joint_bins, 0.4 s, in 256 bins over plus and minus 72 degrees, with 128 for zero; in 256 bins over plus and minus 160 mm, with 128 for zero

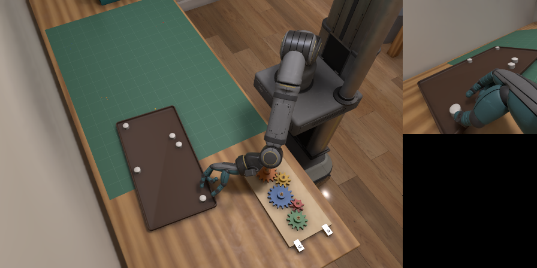R joints -37 43 7 93 88 -55 15, 572 273 37, 74 33 -58, 41 -91 0, 19, tips 13 17 105, 13 61 106, 5 37 62. Torso joints 446. Base. Camera 784 670 1010, -24 -50 -83, -89 45 -1

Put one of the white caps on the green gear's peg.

128 138 127 116 128 127 126 60 128 128 128 128 128 128 128 128 128 128 128 128 128
